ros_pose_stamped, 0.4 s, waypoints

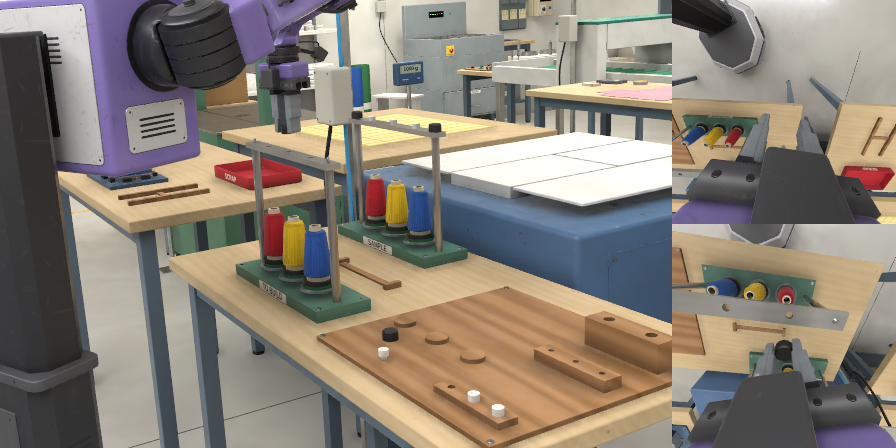R 534 5 299, 0 -1 -100, 13 99 -1, 24. L 361 330 360, 0 0 -100, 55 84 0, 41. Base. Camera -784 -1088 534, 77 58 -25, 59 -81 -6
right_pose: {position: {x: 0.5338, y: 0.0048, z: 0.2988}, orientation: {x: -0.064, y: -0.998, z: 0.003, w: 0.000}}
right_gripper: {position: 0.0240}
left_pose: {position: {x: 0.3609, y: 0.3299, z: 0.3605}, orientation: {x: 0.284, y: 0.959, z: -0.002, w: 0.000}}
left_gripper: {position: 0.0405}
base: {forward: 0.0000, left: 0.0000, turn_left: 0.000}

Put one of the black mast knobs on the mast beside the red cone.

right_pose: {position: {x: 0.5273, y: 0.0766, z: 0.3266}, orientation: {x: 0.135, y: -0.991, z: 0.002, w: 0.001}}
right_gripper: {position: 0.0000}
left_pose: {position: {x: 0.3609, y: 0.3298, z: 0.3605}, orientation: {x: 0.284, y: 0.959, z: -0.003, w: 0.001}}
base: {forward: 0.0000, left: 0.0000, turn_left: -0.001}
